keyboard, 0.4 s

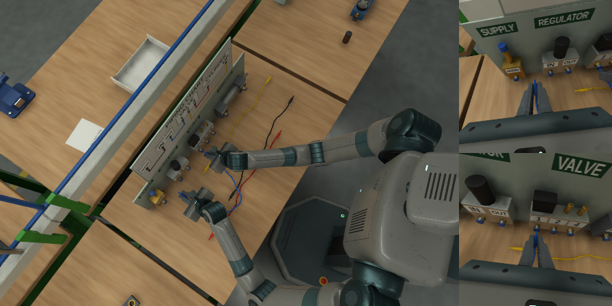R -152 1394 438, -53 78 35, 55 0 83, 11. L -252 1362 247, -58 72 38, 55 0 84, 11. Base. Camera 1467, -4 95 30, 100 4 0

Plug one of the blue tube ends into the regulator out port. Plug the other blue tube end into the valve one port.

R> a6 w4 x5 L> x5
